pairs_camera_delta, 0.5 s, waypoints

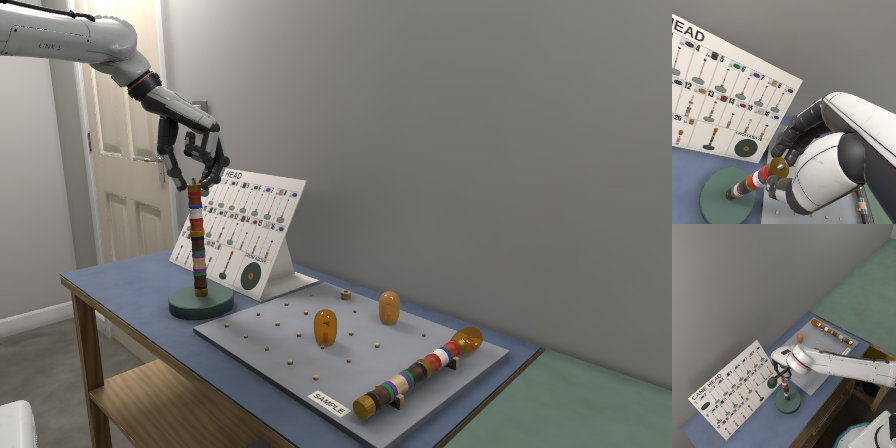R -298 -89 978, -2 97 24, 89 -10 44, 24, tips 22 44 176, 34 90 178, 9 90 177, -15 60 80, -31 59 72. Base. Camera 429, 0 -97 -24

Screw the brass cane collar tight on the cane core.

position x=+0 y=-2 z=+1 rotation rx=-1.2 ry=+46.6 rz=+10.6 grip=-16 thumb thumb_x=+2 thumb_y=+11 thumb_z=-3 index index_x=-1 index_y=-6 index_z=-2 middle middle_x=+0 middle_y=-6 middle_z=-2 ring ring_x=+0 ring_y=+0 ring_z=+0 little little_x=+1 little_y=+0 little_z=+0 | base forward=+0 left=+0 turn_left=+0.0
